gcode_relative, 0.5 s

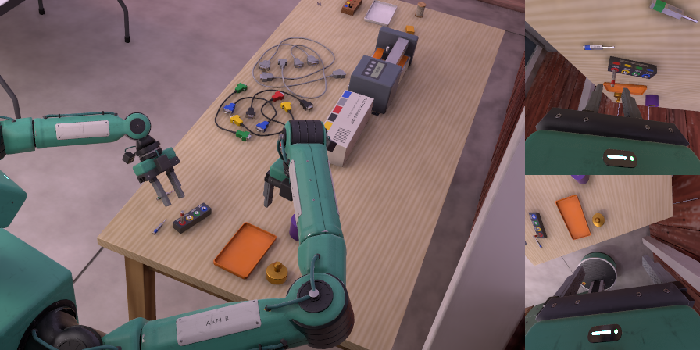R 606 -338 328, 0 0 -100, 0 -100 0, 110. L 677 39 90, -14 -69 -71, 98 -18 -2, 36. Camera -363 -778 1396, 65 35 -67, 54 -84 9

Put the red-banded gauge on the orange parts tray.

T1 G91 G1 X0.0 Y-0.1 Z0.0
T2 G91 G1 X-0.2 Y-2.2 Z-2.5 A-0.4 B-0.5 C-0.3 S36.2
